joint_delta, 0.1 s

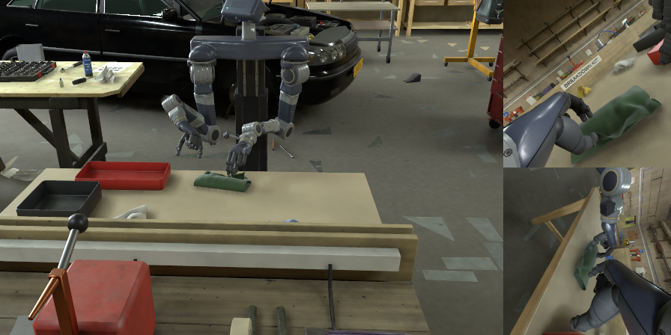R joints -12 0 46 129 48 -104 -99, 377 -239 907, 55 -14 -82, 24 97 0, 58, tips 15 -3 124, 15 96 125, 6 43 74, -10 40 66, -22 39 60. L joints 53 -16 -85 105 -37 -35 22, 468 -46 866, 52 -14 -84, -81 23 -54, 30, tips 15 -25 124, 24 -69 125, 6 -69 125, -10 -40 66, -21 -39 59. Torso joints 562. Base. Camera 2278 143 1744, -90 -6 -43, -6 100 -1

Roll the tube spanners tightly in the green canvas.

R500500500500500500500499t500500500i500500500m500500500r500500500l500500500 L513502487501509489494499t500499500m500500501r500500500l500500500 B500500500
